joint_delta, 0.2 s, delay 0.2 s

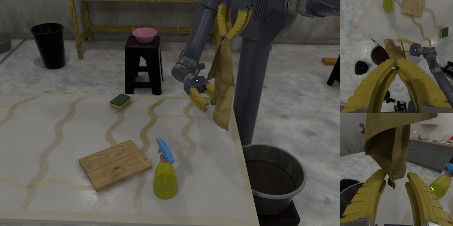R joints 24 5 -29 101 78 -59 -23, 601 127 219, 37 91 -17, 93 -38 0, 51. L joints 109 34 -83 92 150 -124 102, 601 160 509, 5 -9 -99, -5 -99 9, 0. Camera 1504 650 902, -63 -52 -57, -64 77 0

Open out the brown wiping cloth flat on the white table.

R501497499498496501501460 L500500500500500500500501
